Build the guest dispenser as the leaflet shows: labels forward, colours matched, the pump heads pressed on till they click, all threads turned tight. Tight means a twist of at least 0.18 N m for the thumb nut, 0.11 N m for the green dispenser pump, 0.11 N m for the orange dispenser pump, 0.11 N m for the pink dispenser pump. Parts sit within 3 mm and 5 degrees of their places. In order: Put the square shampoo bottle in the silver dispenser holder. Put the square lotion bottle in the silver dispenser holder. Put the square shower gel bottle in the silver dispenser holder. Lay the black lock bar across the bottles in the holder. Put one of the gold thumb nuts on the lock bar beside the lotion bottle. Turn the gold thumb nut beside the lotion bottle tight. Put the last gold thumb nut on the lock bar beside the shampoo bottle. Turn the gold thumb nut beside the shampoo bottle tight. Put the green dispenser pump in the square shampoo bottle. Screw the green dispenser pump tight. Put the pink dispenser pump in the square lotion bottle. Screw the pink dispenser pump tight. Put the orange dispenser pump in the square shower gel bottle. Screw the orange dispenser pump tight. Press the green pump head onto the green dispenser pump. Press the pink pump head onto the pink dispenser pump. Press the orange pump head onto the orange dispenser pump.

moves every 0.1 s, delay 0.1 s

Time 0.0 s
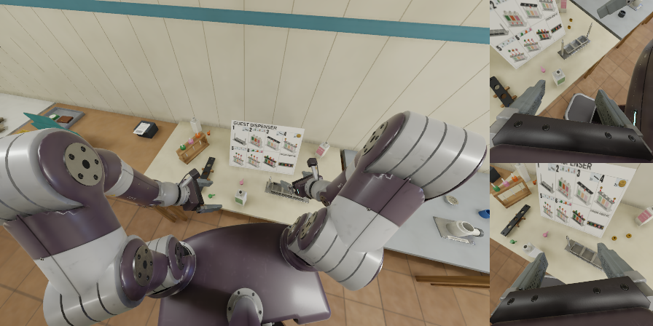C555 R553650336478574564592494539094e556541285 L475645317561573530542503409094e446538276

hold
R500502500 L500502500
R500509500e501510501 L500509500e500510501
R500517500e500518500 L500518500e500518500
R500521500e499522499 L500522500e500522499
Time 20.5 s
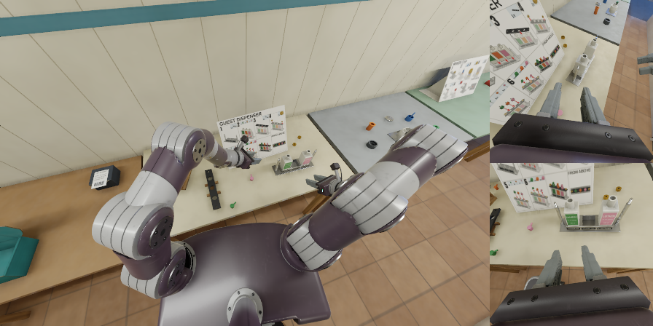C555 R582673349466569563588501547039e594565305 L517659373564561547559500420037e469566310

B510553448
B509546454
B507539462
B506532469
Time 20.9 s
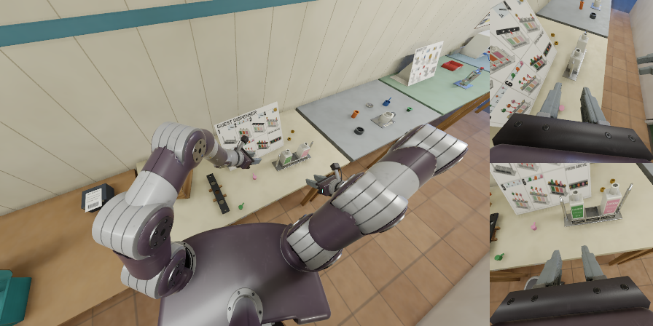C556 R582673348466569563588501547039e594565305 L518659373564561547559500420037e470566310

B504523477
B502514486
hold
hold
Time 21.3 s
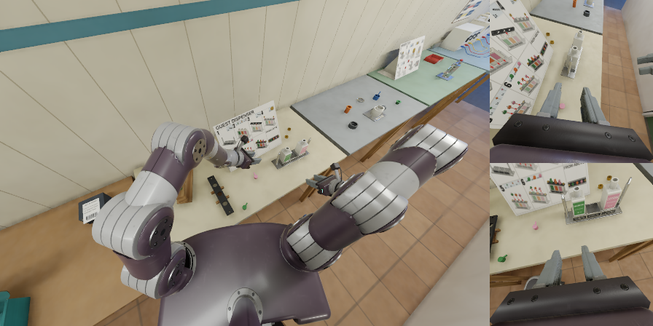C556 R582673348466570563588501547039e595565305 L518659373564561547559500419037e470566310

hold
hold
hold
hold
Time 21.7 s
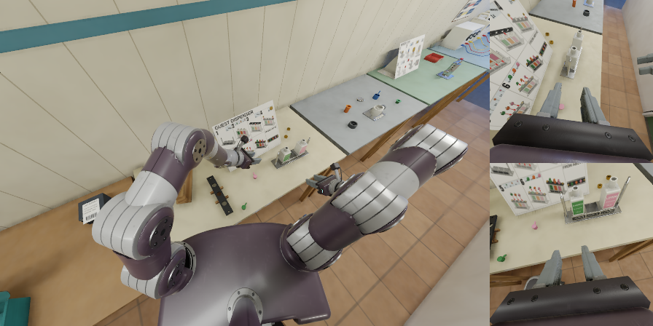C556 R581673348466569563588501547039e593565305 L517659373564561547559501420037e468566310

hold
hold
hold
B503495499
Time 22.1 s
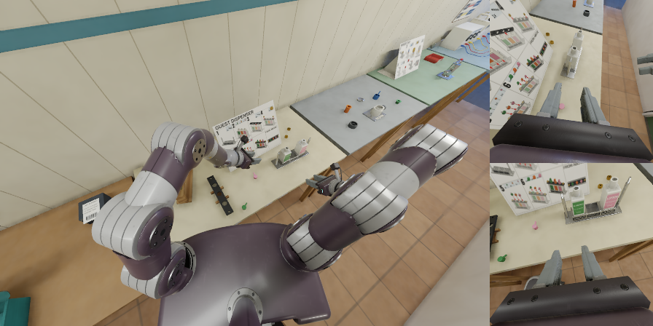C556 R581673348466569563588501547039e593564305 L517659373564561547559500420037e469565310

B509484498
B516471497
B519464496
B519465496
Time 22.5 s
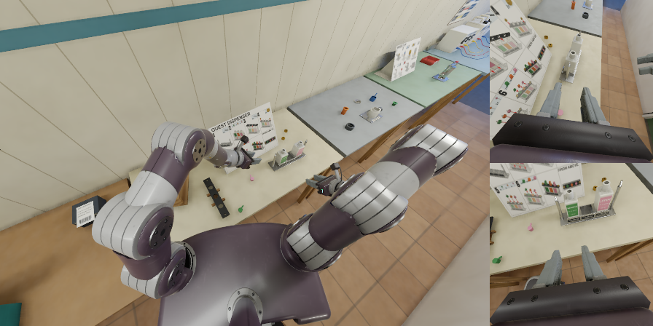C555 R582673349466569563588501547039e595565306 L518658373564560547559500419037e470566311

B514475497
hold
hold
hold
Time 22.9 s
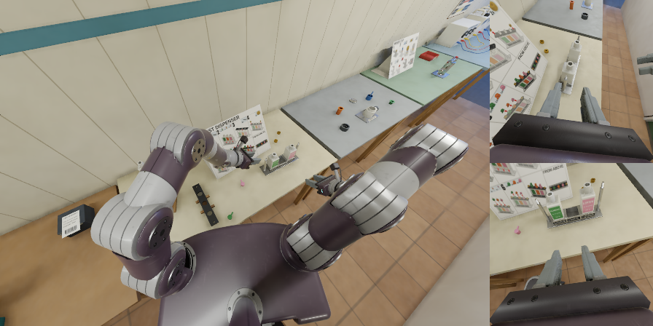C556 R580674347465569563588501547039e591564303 L516659372564561547559500420037e466565308

R498498498
hold
hold
hold
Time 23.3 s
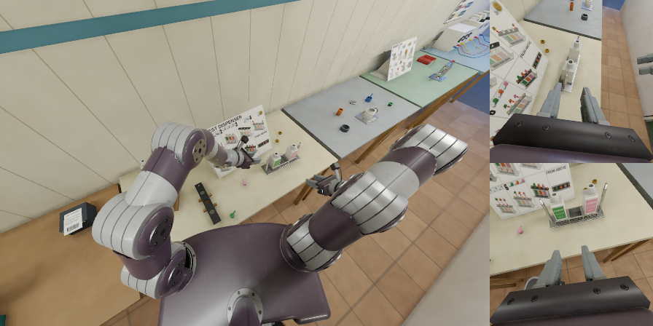C556 R582673348466569563588501547039e594564305 L517659373564561547559500420037e469566310

hold
hold
hold
L487501500500498500500
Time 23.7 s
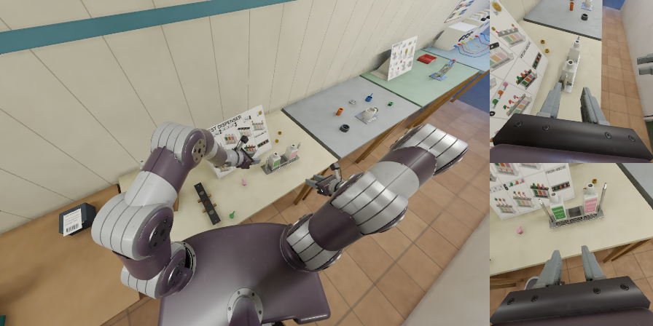C555 R581673348466569563588501547039e594564305 L517659373564561547559500420037e469565310

L473503501500496500503
L458504501500494500500
L448504501500493500500
L443505502500492500500
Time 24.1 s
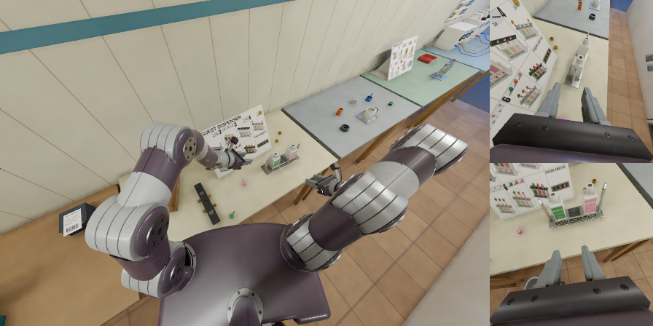C556 R581673348466569563588501547039e593564305 L504660373561561551564500424040e463565310

L443505502500491500500
L444505502500491500500
L444506502500491500504
L443506502500491501500
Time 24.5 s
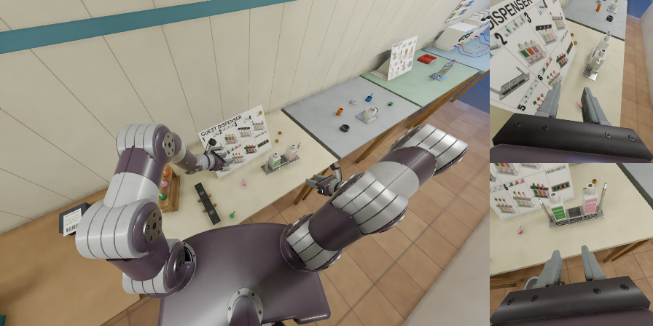C556 R581673348466569563588501547039e594565305 L477663375553560559574500433044e448566310

L442506503500491501500
L442506503500491500500
L442505502500491500500
L442505502500492501500
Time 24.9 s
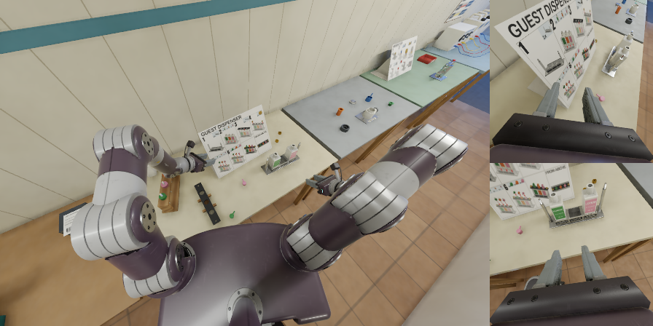C556 R582673348466569563588501547039e594565305 L453666376546561565582500443044e436568310

L442506502500492501504
L442506502500491500500
L443506502500491500500
L442505502500491501500
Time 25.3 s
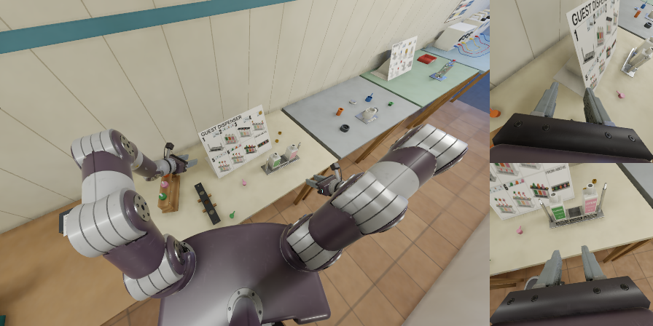C556 R582673348466569563588501547039e594565305 L429668377538561570588500453048e423572309

L442505502500491501503
L442505502500491501500
L443506502500491500500
L443506502500491500500
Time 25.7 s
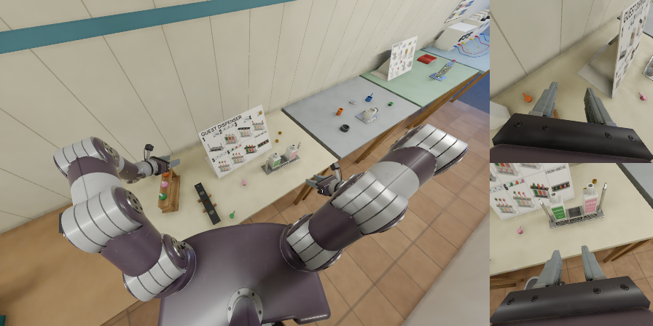C556 R582673348466569563588501547039e594564305 L408671378530561573593500462051e414576308

L442506502500491501500
L441505502500491501500
L442505502500490501504
L443505502500490501500
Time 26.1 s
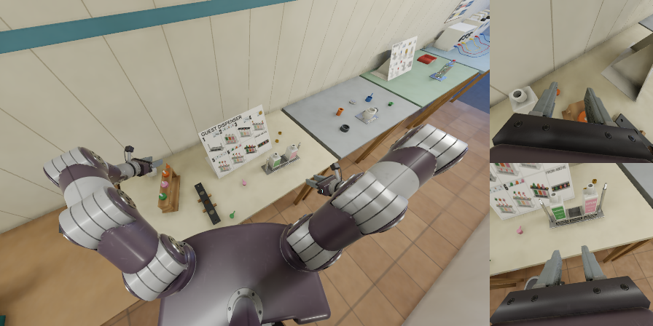C556 R582673348466569563588501547039e594564305 L383673378521561576597500474051e403582306

L445505502501491501500
L453504501501493501500
L464503501500494500500
L480501501
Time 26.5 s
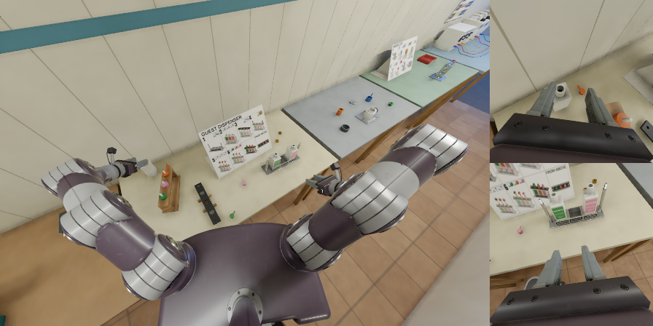C556 R582673348466569563588501547039e594564305 L361676379512561578599500485055e394593304

L493499500500498501500
hold
hold
hold
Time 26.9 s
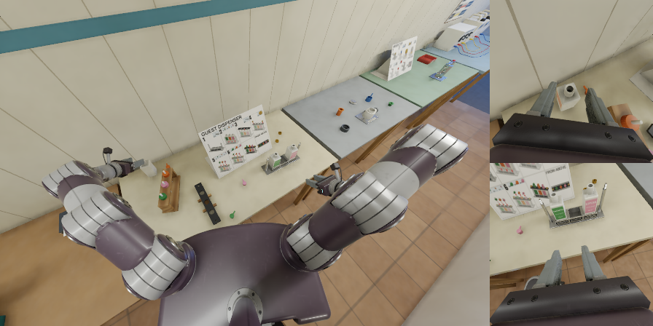C556 R582673348466569563588501547039e594564305 L359676379510561578599501487055e393593303

hold
hold
L501499499
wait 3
L501508505
L502516510
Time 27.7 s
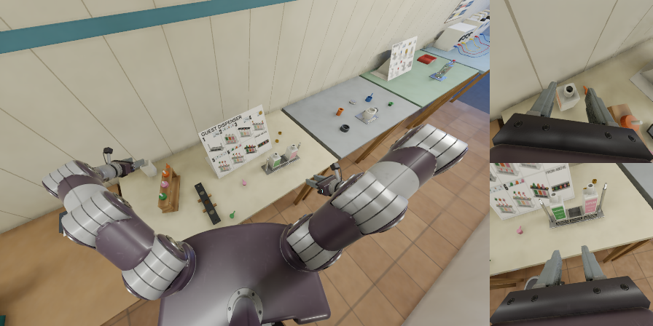C556 R582673348466569563588501547039e594564305 L359676380510561578599501487055e393593304

L502520512501500500500
L501518512
L502515510
L502510507
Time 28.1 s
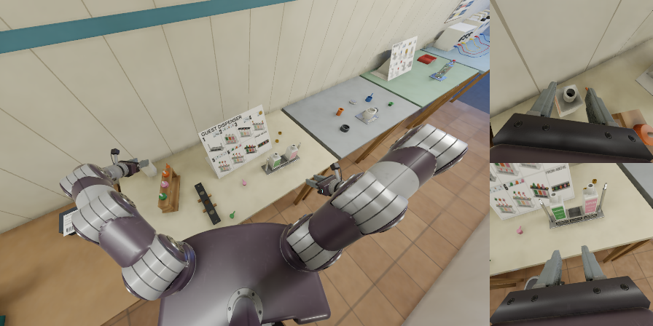C556 R582673348466569563588501547039e594564305 L360685385510561579599500487055e394604307

L501505503
hold
hold
hold
L500499499500500500460
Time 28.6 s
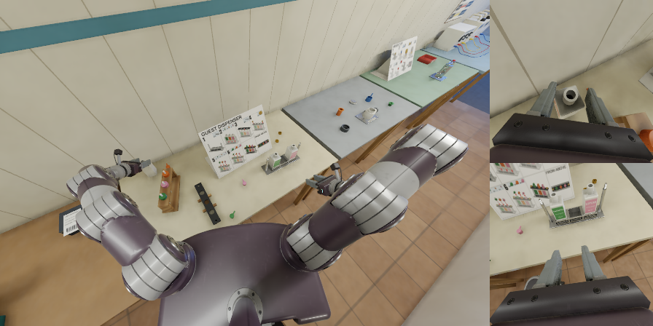C556 R582673348466569563588501547039e594564305 L360687386510561579599501487055e394606308

L500499499500500500460
L500498499500500500460
hold
hold
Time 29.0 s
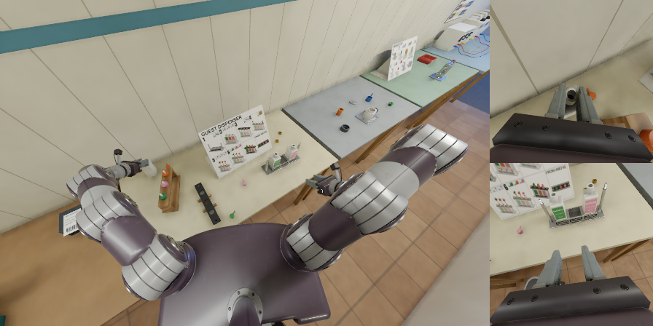C556 R582673348466569563588501547039e594564305 L360687386510561579599500487023e394606308

L501492499
L500485499
L500481499
L500481499
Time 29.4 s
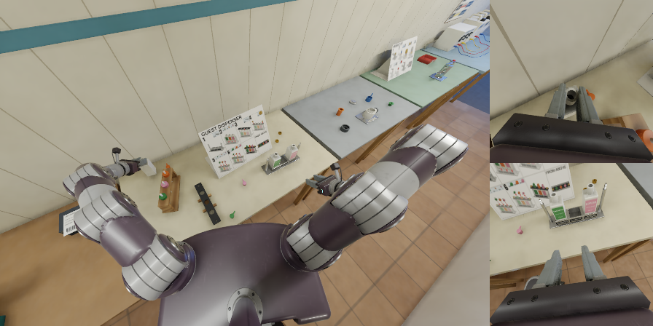C556 R582673348466569563588501547039e594564305 L360682386510561579599501487023e394601307

L501488499
hold
hold
hold
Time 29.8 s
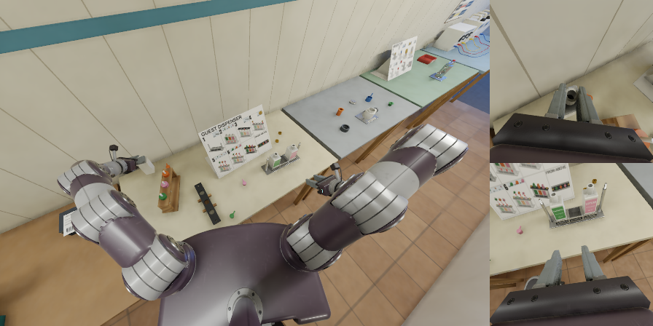C556 R582673348466569563588501547039e594564305 L360679386510561579599500487023e394599307

L501489499500494500500
L502478499500487500500
L504468498500481500500
L505462497500477500500
